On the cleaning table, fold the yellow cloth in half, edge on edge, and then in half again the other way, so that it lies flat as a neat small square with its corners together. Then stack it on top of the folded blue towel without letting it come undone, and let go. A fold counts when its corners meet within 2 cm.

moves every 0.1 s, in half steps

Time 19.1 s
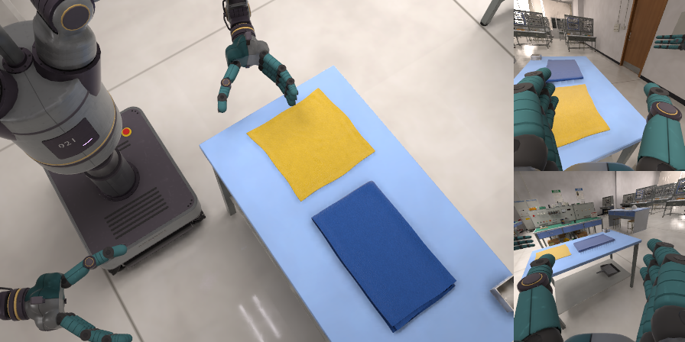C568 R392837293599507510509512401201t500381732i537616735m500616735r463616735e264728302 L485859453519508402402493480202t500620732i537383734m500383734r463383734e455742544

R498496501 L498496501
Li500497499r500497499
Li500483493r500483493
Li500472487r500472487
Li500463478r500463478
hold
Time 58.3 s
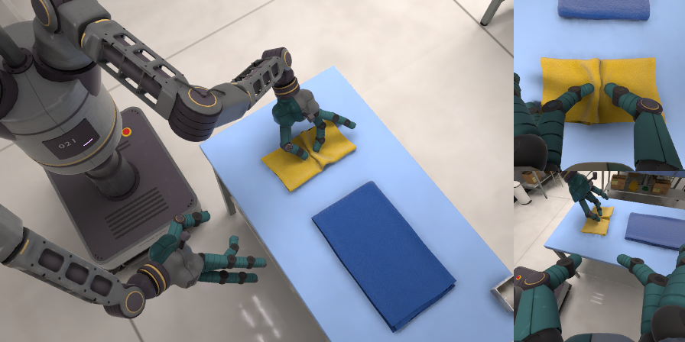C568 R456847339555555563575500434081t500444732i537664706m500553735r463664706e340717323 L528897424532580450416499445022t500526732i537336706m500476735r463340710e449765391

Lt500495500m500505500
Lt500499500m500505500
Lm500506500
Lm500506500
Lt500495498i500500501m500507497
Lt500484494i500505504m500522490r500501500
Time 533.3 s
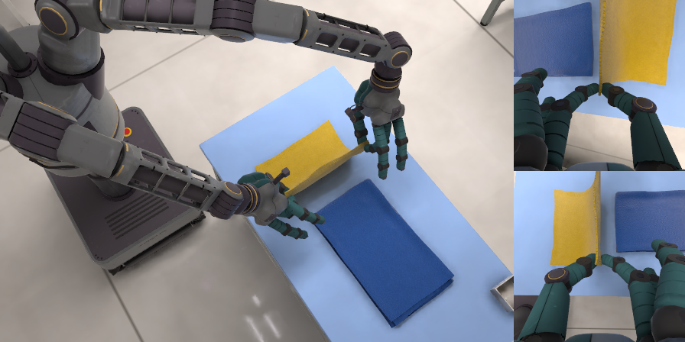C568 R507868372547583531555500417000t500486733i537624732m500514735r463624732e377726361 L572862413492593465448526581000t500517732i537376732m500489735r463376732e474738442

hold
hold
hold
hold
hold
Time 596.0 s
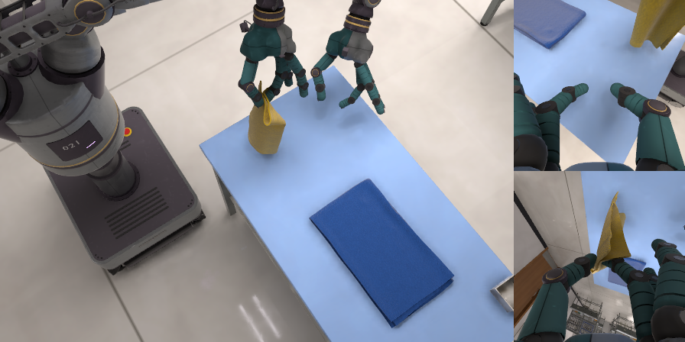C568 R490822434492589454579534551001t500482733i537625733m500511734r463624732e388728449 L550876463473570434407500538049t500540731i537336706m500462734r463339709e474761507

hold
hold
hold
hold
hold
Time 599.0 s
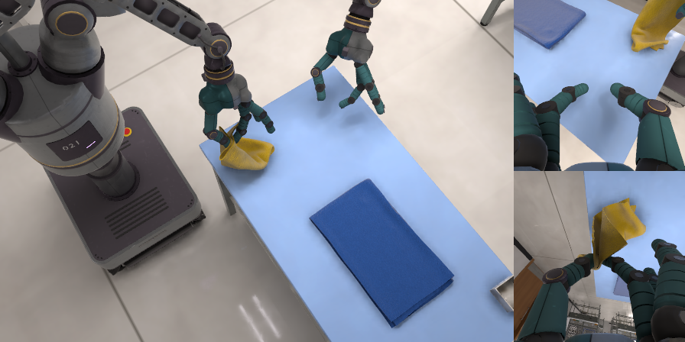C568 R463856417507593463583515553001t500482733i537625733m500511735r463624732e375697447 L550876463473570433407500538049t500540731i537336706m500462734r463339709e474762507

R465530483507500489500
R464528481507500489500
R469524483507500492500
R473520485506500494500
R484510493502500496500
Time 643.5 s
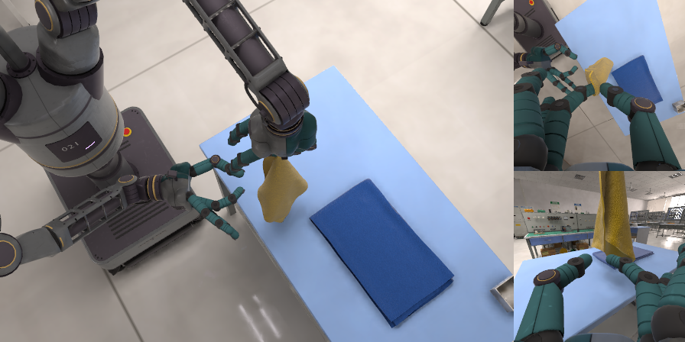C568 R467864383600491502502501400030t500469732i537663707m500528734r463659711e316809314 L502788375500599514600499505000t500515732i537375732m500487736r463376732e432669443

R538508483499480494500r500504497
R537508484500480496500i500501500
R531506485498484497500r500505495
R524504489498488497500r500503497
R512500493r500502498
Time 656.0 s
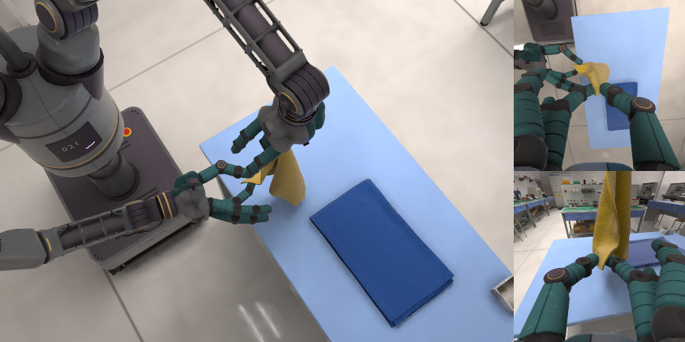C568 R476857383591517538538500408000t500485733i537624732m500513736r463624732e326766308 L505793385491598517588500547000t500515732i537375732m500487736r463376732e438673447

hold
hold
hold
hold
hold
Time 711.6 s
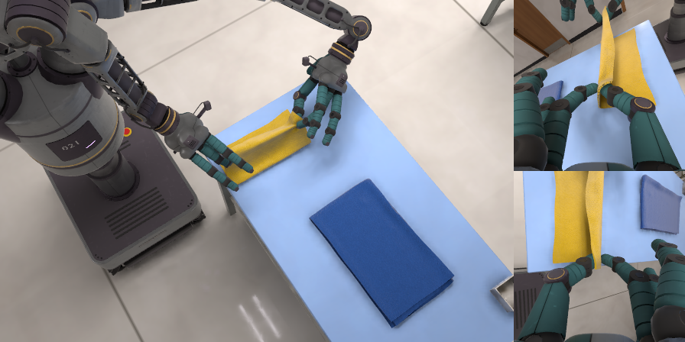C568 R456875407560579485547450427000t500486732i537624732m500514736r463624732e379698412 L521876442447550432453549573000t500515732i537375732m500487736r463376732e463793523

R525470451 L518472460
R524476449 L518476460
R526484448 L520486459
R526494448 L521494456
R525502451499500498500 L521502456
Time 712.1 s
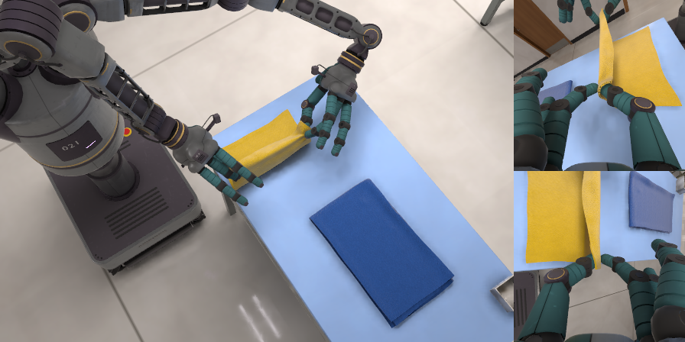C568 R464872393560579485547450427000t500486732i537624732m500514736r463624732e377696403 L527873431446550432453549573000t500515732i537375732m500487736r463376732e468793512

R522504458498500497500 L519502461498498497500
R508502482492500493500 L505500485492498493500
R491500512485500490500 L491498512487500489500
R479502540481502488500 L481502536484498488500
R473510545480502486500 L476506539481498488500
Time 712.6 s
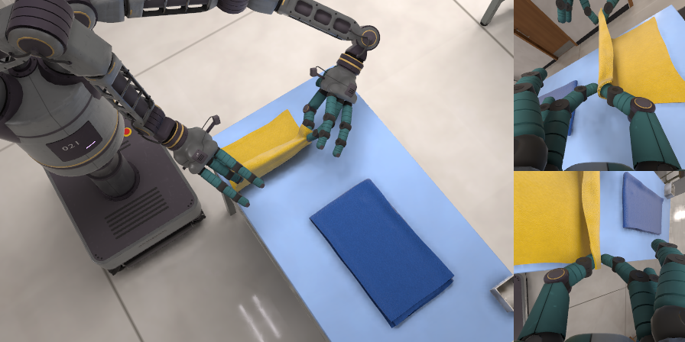C568 R465873392564574479544442431000t500486732i537624732m500514736r463624732e380700408 L528874430449548428456558569000t500515732i537375732m500487736r463376732e467795512

R473518545481502488500 L474514543482498489500
R474526547485500490500e526550598 L475522544486498492500
R475526544491500496500 L478522542
R477524541497500499500 L480522537498500501500
R480520534505500504500 L482518529507502505500
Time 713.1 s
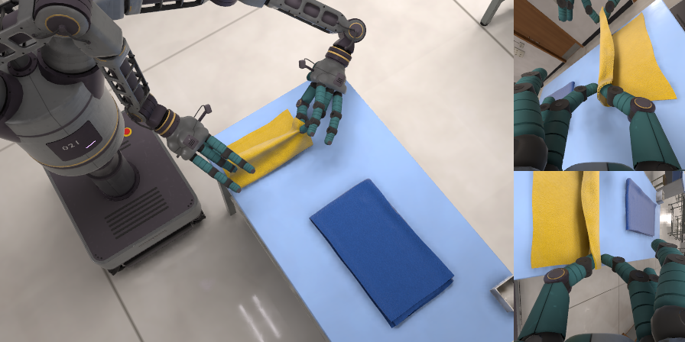C568 R459879403569567472540433437000t500486732i537624732m500514736r463624732e385709427 L523880440453543423459567562000t500515732i537375732m500487736r463376732e460801523

R482520533512500509500 L484518528514502508500
R484518532515500510500 L486516524515500510500
R482518529515500510500 L487516521515500510500
R482518529515498510500 L486514520516502507500
R484518525515498510500 L487512517516502507500
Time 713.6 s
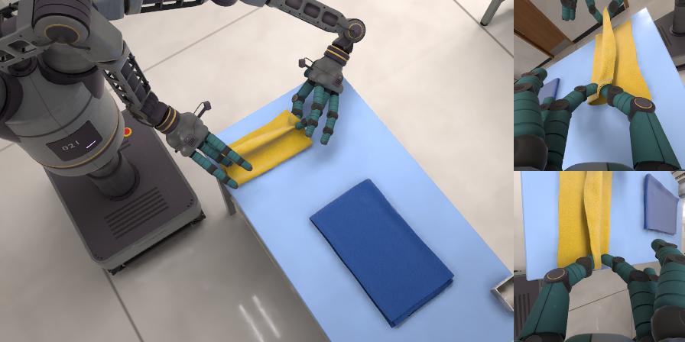C568 R455886412563575479544444430000t500486732i537624732m500514736r463624732e385709422 L519886447449548429454555570000t500515732i537375732m500487736r463376732e461800523

R485518522517498509500 L488510516514502508500
R486516520517498509500 L490512515514502508500
R488512516513498506500 L493508511513500506500
R489508513507500505500 L492504507509500504500
R493502508505500504500
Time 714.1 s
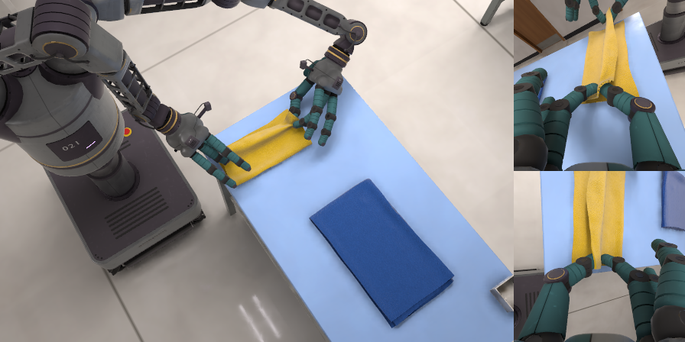C568 R452891417557581488548455424000t500486732i537624732m500514736r463624732e386710413 L517890451445552435451543576000t500515732i537375732m500487736r463376732e463799520

L495496503
hold
R497496499
hold
hold
R497496499
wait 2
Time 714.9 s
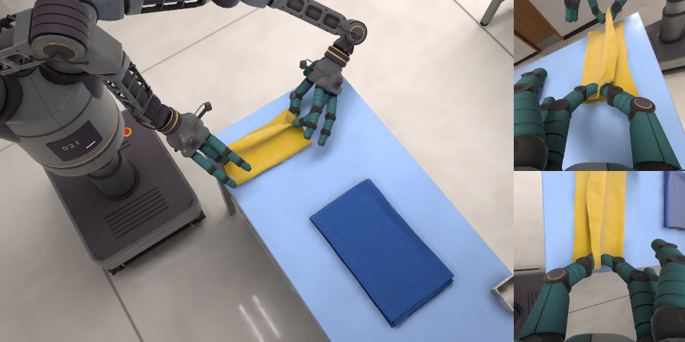C568 R452891417557582489549456424000t500486732i537624732m500514736r463624732e385709412 L517890451445552435451543576000t500515732i537375732m500487736r463376732e463799520

hold
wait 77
R497498502 L497498502501500502500
R495502503 L495500503
R492508507502500499500 L492504507504500502500
R491512512 L491506512505500501500
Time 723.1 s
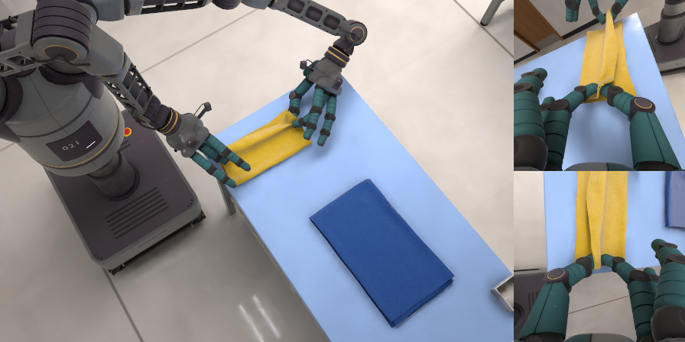C568 R451893418557582490548457424000t500486732i537624732m500514736r463624732e386711412 L517891452444553436450541576000t500515732i537375732m500487736r463376732e463799519

R489514513 L492508514506500503500
R489512513 L490508515506500503500
R492508509503500501500 L492506509
R492504507 L494502506503502501500
hold
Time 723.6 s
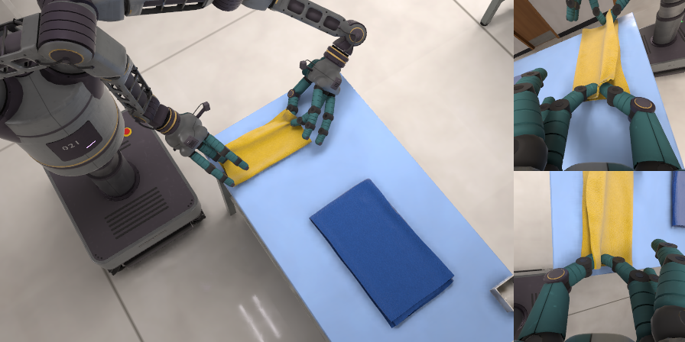C568 R449896421557582490548458423000t500486732i537624732m500514736r463624732e387714412 L516894455443553438449537578000t500515732i537375732m500487736r463376732e463800518

hold
hold
L496494500
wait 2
Rt500516493i500504498m500474488r500504498 Lt500485493i500496498m500525488r500496499
Rt500507496i500519490m500486493r500518491 Lt500493496i500481490m500513493r500482491
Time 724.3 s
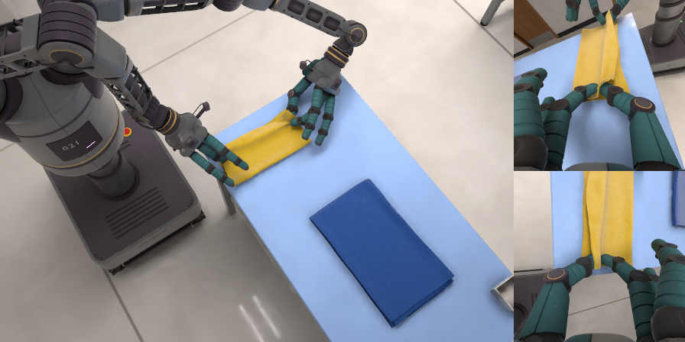C568 R449896421557582491548458423000t500486732i537624732m500514736r463624732e387714412 L516894455443554438450537578000t500515732i537375732m500487736r463374732e463800518

R497496502t500497499i500529484m500499497r500526485 Lt500503499i500469481m500499498r500472484
Rt500494499i500524485m500504498r500529482 Lt500506500i500472482m500494499r500478487
Rt500493500i500521485m500505499r500524482 Lt500506500i500480485m500494499r500479485
Rt500494500i500514488r500515489 Lt500505500i500488490m500495500r500486488
Rt500497500m500502500 Lt500502500m500498500
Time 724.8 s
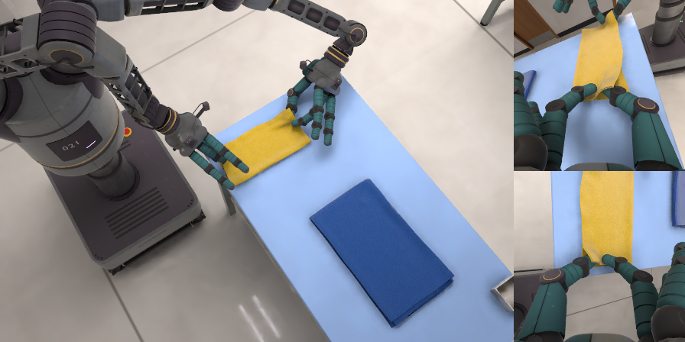C568 R449896421557582491548458423009t500480732i537658712m500518735r463659710e387714412 L516894455443554438450537578010t500520732i537341711m500482734r463342713e463800518

Rt500499500r500503498 Lr500495495
R498496501t500498500i500504496m500502500 L494494501t500502500m500498500
R497494502i500504497 L493492504
R496494505t500495500m500505500 L496492505t500505500m500495500
R496494505i500506494 L499492505r500494494
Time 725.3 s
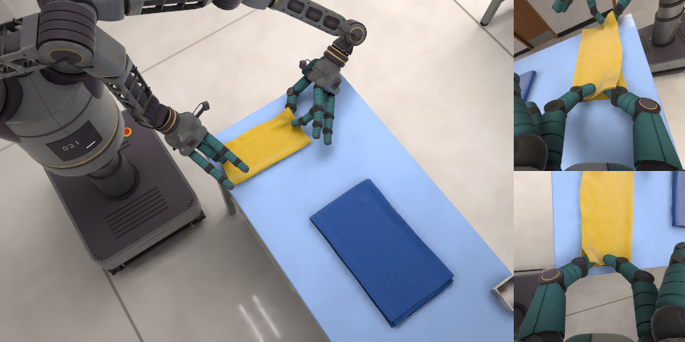C568 R449895421557582491549458423016t500476732i537660711m500521735r463664707e387713412 L515894455443554438450537578017t500524732i537336706m500479734r463341711e463800519

R495494503t500495500i500504496m500505500 L500492507t500505500m500495500
R497494502t500496500m500504500 L500492509t500504500
R495494503t500495500m500505500 L500492509t500505500m500495500
R495494503t500496500m500504500 L501492506t500504500
R495492503t500495500m500505500 L501494506t500505500m500495500
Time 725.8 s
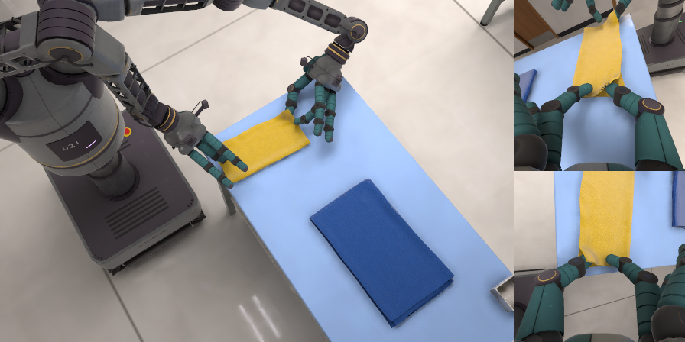C568 R448895422557582491549458423030t500470732i537664707m500528735r463664707e387713413 L517893457443554438450537578030t500530732i537336706m500472734r463341711e464800517

R495492503t500495500m500504500 L501494506t500504500m500496500
R496494505t500495500m500504500 L500494507t500505500m500495500
R496494505t500495500m500504500 L500492509t500505500m500496500
Rt500495500m500505500 L500492509t500505500m500496500
R495494503t500495500m500505500 L500492509t500505500m500496500
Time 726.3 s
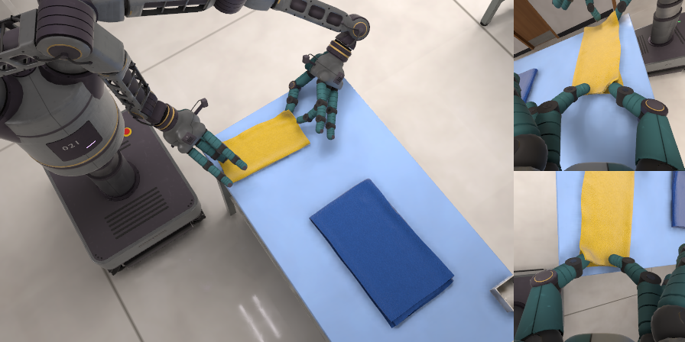C568 R448894423556582491548458423043t500463732i537664707m500534735r463664707e387712414 L518892459443554438450537578043t500537732i537336706m500466734r463341711e465800515

R495494503t500495500m500504500 L500492507t500505500m500495500
R496492505t500495500m500504500 L500492507t500504500m500495500
Rt500495500m500504500 L500492507t500504500m500496500
R498494504t500496500m500505500 L500492507t500504500m500496500
R495494503t500496500m500505500 L500494507t500505500m500496500
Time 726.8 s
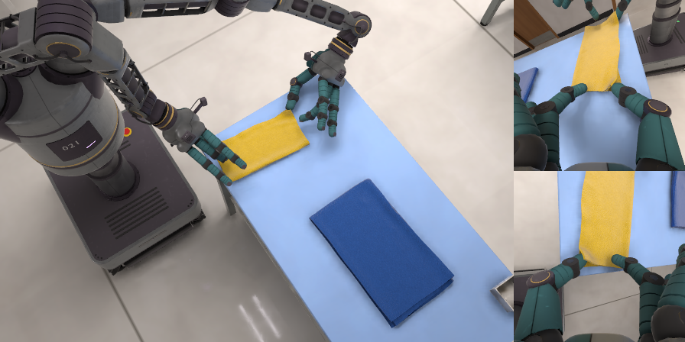C568 R448893424556582491548458423055t500457732i537664707m500540735r463664707e386711414 L520891461443554438450537578055t500543732i537336706m500460734r463341711e466800512

R495492503t500496500m500504500 L499492505t500505500m500496500
R496486505 L500486504504498500500m500497500
R496474505504500502500 L502476503507498496500
R496458505508500507500 L506466506510496494500
R498444501514498508500 L512456505516494491500
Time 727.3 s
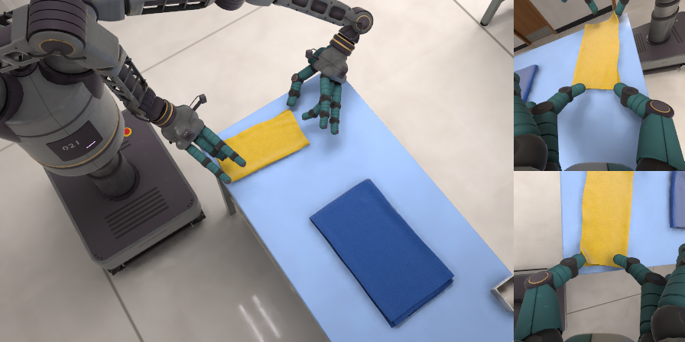C568 R447888425555583493549461422064t500453732i537664707m500545735r463664707e384706412 L522888463445558440449534579065t500548732i537336706m500455735r463341711e465795517

R508444493519498510500 L514450504517494490500e490446552
R520456482522500510500 L512450500517494490500
R530470471523500512500t500505500m500495500 L510454494517494490500
R533478469525498511500t500504499i500498502m500493498r500499500 L508454491516494488500
R534478467527498510500t500502500i500501500m500498500r500501499 L507454489516494488500r500494494
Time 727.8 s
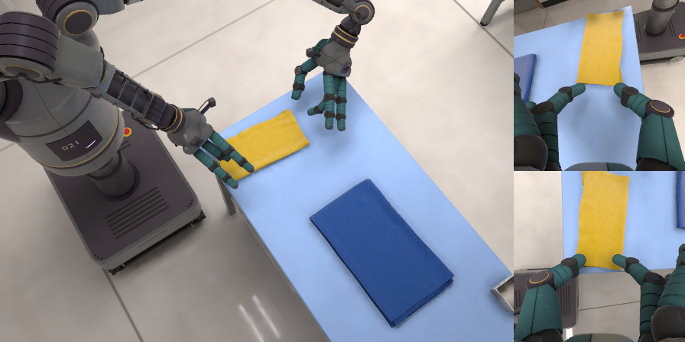C568 R453879421546588509552481417057t500455732i537664707m500541734r463663708e375698390 L526878462453572450448523582065t500548732i537336706m500455735r463341711e463777530

R533480465526498508500t500503499i500500501m500496499r500501499 L506456490516494491500
R529480470523498508500t500508499i500495504m500489498r500500499 L504462491514496492500
R523484475517498506500t500501500i500499500m500498500r500503497 L503470494510498494500
R515488487513500502500t500499501i500502498m500503501r500506494 L501478497504498495500r500494494
R506494494r500504496
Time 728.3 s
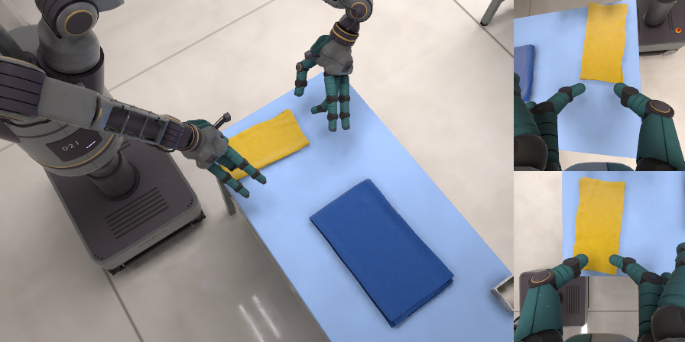C568 R460875415539589525554500416049t500459731i537662708m500536734r463658712e370702370 L527870460460581458447516583065t500548732i537336706m500455735r463342712e462764534

Rm500504501r500504496
L496494500498500501500r500493494
Rr500504496
L497496499
R498498501r500504497
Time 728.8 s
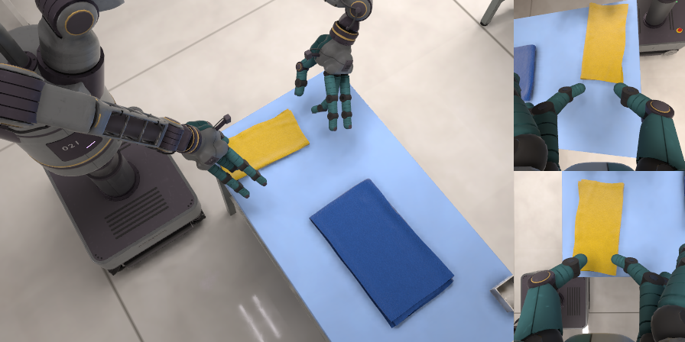C568 R460875415540588525554500416054t500457732i537664706m500540735r463655715e370703368 L527870460460581458446516583065t500548732i537336706m500455735r463337708e462764534

R503510505
R509522511
R512530516r500506494
R512530516r500506494
R512532516r500506494
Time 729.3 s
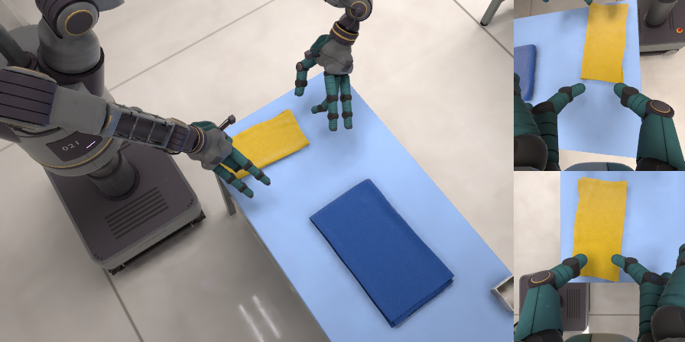C568 R463882418539588526554501416054t500457732i537664706m500540735r463657713e374709370 L528870460460581458446517583065t500548732i537336706m500455735r463336706e462764534

R513532515r500507494
R511534515
R510534513
R509536511r500503497
R507536508
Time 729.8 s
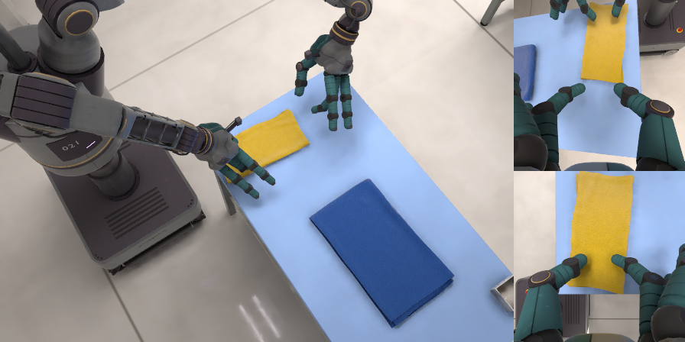C568 R467892422539588526554501416054t500457732i537664706m500540735r463663708e380719373 L527870460460581458446517583065t500548732i537336706m500455735r463336706e462764534

R503532505r500502498
R499526503r500504496
R497514502
hold
hold
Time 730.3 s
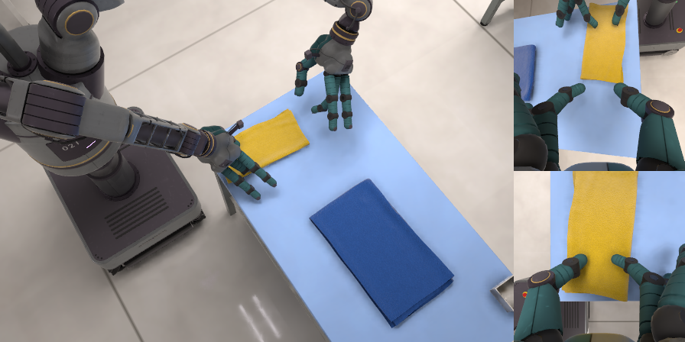C568 R468898422540588526554500416054t500458732i537664706m500540734r463661710e382724372 L527870460460581458446517583065t500548732i537336706m500455735r463336706e462764534

Rr500505495
R495500499
R485500495
R475500489
R466500485t500499500
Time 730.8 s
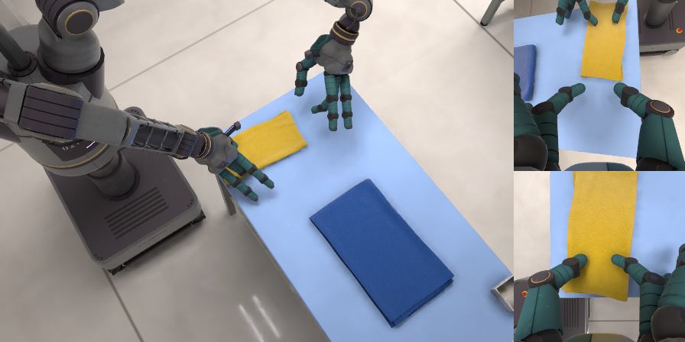C568 R466898421540588525554500416054t500458732i537664706m500540734r463661710e381724370 L527870460459581457446517583065t500548732i537336706m500455735r463336706e462764534

R463500484
R462500482
R462500482
R462502482
R463500484
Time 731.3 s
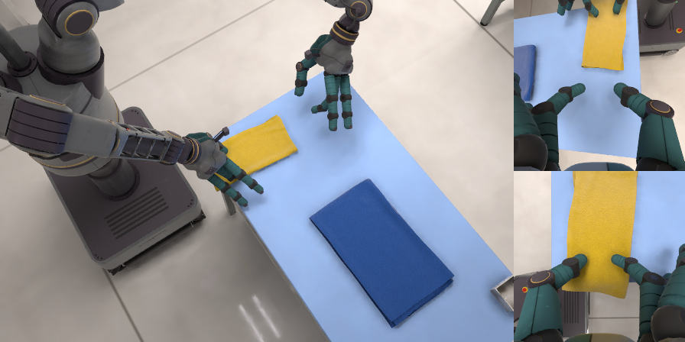C568 R456898416541588525554500416054t500457732i537664706m500540734r463661710e377723362 L527870460459581457446516583065t500548732i537336706m500455735r463336706e462764534

R464500486
R469502486m500501500
R481500490
hold
Rt500499501
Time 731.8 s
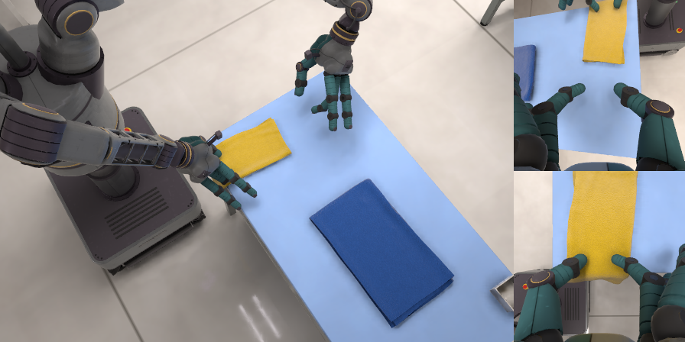C568 R451898414540588526554500416054t500457732i537664706m500540734r463661710e374723357 L527870460459581457446517583065t500548732i537336706m500455735r463336706e462764534

R496500500
hold
hold
hold
Rm500501501
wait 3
R493488500
R492476498500500500500
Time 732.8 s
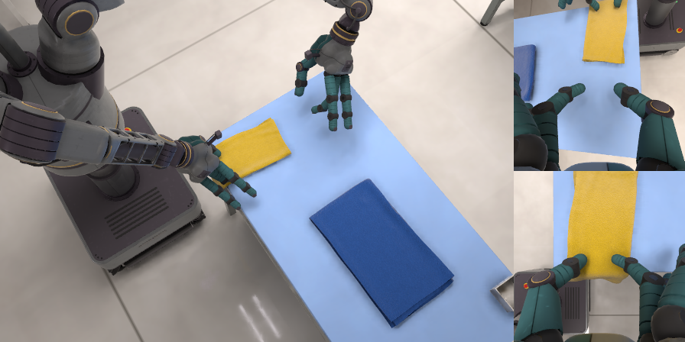C568 R451897414540588526554500416055t500457732i537664706m500541735r463661710e373722358 L528870460459581458446516583065t500548732i537336706m500455735r463336706e462764534

R485462495504502500500t500499500
R481456490509504500500
R476458486513506499500t500500499m500499499
R475466484516508500500
R472470484519508501500t500501500
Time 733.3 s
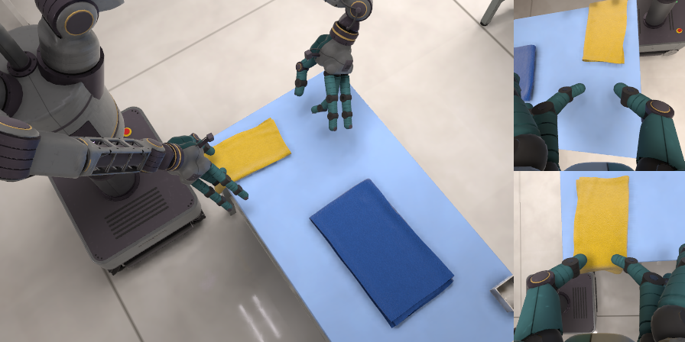C568 R446887411542585531548508413055t500457732i537664706m500540734r463661710e364717347 L527870460459581457446517583065t500548732i537336706m500455735r463336706e462764534

R473472485518508499500
R479476487515506498500
R483480491512504500500
R490488494507502500500
R496494500504500500500
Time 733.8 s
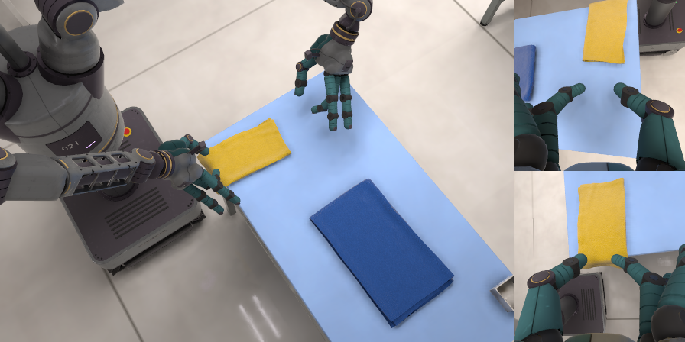C568 R442883408543582537544516412054t500457732i537664706m500540734r463661710e353719334 L527870460459581457446517583065t500548732i537336706m500455735r463336706e462764534

hold
hold
Rt500499500m500501500
Rt500489504i500494506m500512504r500499500
Rt500466507i500479516m500529505r500489508
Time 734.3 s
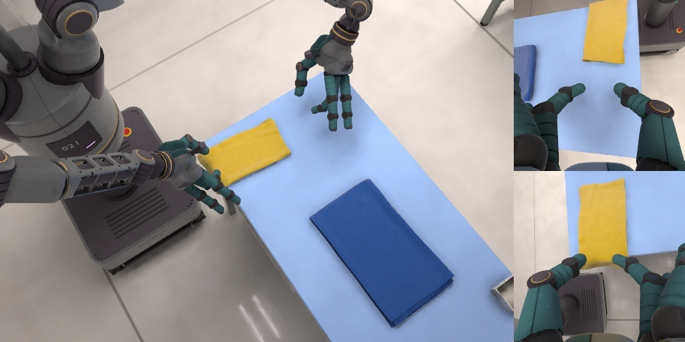C568 R442883408543582538545517412059t500455733i537663707m500543735r463659711e352720333 L527870460459581458446516583065t500548732i537336706m500455735r463336706e462764534

Rt500441504i500467522m500553505r500469519
Rt500441498i500461521m500553500r500464518
Rt500457494i500472513m500541495
Rt500477494m500526494r500487504
Rt500487496m500515496
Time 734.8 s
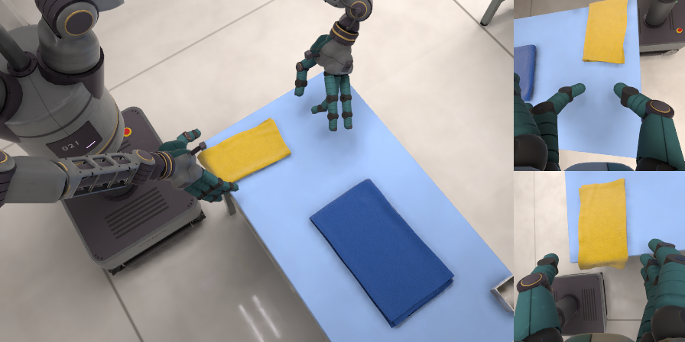C568 R442883408543582538545517412197t500387734i537618734m500612736r463618734e352721333 L527870460459581458446517583065t500548732i537336706m500455735r463336706e462764534

Rt500493498r500499501
Rt500497499i500498501m500501500r500498501
R495498499502502499500t500512499i500493500m500494499r500492500
R491498496507504500500t500511499i500488500m500489499r500488500
R484498493513508499500t500509499i500489500m500490499r500489500
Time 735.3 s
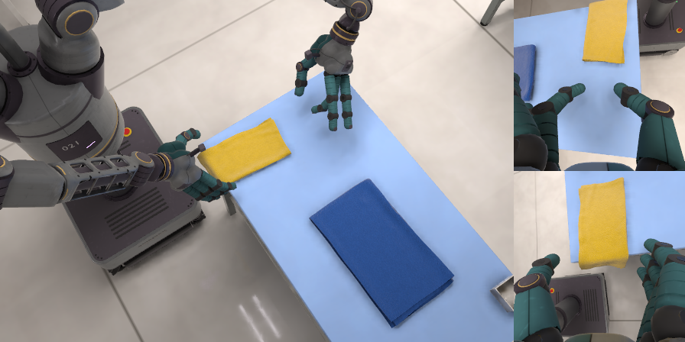C568 R441883408544581539543519412188t500392733i537609735m500609735r463609735e351722331 L528870460459581457446517583065t500548732i537336706m500455735r463336706e462764534

R481498490520510498500t500506499i500489500m500489500r500489500
R477500488524512498500t500506500i500489500m500488500r500489500
R476502486527514499500t500506500i500489500m500488500r500489500
R474502487529514498500t500506500i500489500m500488500r500489500
R474500487530514497500t500507500i500489500m500488500r500489500
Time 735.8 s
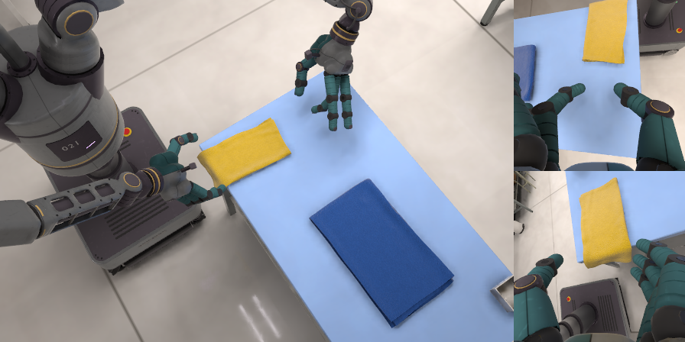C568 R437883405549572549533537413162t500400732i537592735m500591734r463592735e333739314 L527870460459581457446517583065t500548732i537336706m500455735r463336706e462764534

R474500487530514497500t500508500i500489500m500488500r500489500
R475502484529514498500t500508500i500489500m500488500r500489500
R476502486529516498500t500509499i500488500m500488500r500488500
R475502489529516498500t500509499i500488500m500488500r500488500
R476506491529514498500t500510500i500488500m500488500r500488500
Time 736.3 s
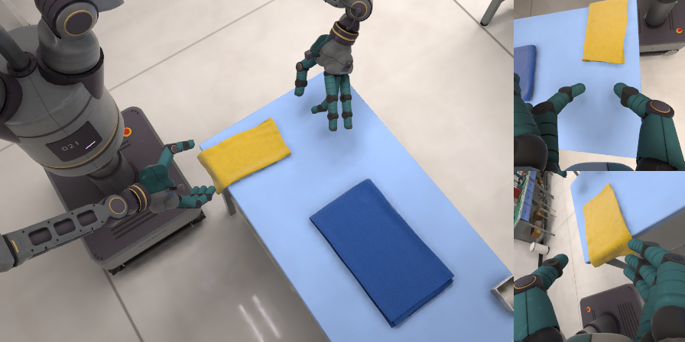C568 R430884401557557559520560422128t500414732i537572735m500571734r463572735e309762302 L527870460459581457446517583065t500548732i537336706m500455735r463336706e462765534

R479510491529514498500t500510500i500488500m500488500r500488500
R484514493530516497500t500511500i500488500m500488500r500488500
R485516495528516496500t500512500i500488500m500488500r500488500
R485518495528516496500t500511500i500488500m500488500r500488500
R485518495527516499500t500511500i500488500m500490500r500489500
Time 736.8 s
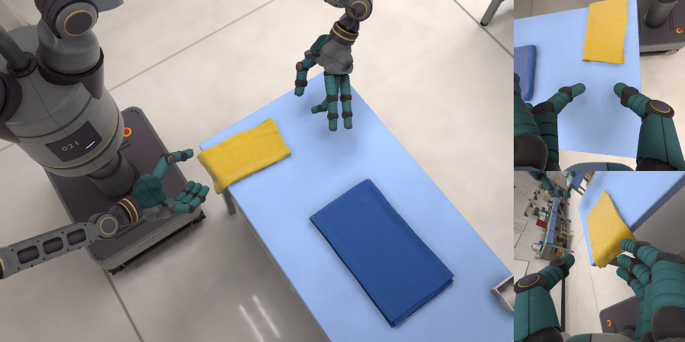C568 R427888400566541563511578438095t500429732i537554735m500553734r463554735e287789301 L527870460459581457446517583065t500548732i537336706m500455735r463336706e462765534

R486518496527516499500t500512500i500495500m500495500r500495500
R486518496527516499500t500512500i500495500m500497500r500496500
R486518496527516499500t500512500e434598538
R486518496527516499500t500512500e437594543
R487518498527516499500t500503500i500497500m500497500r500497500
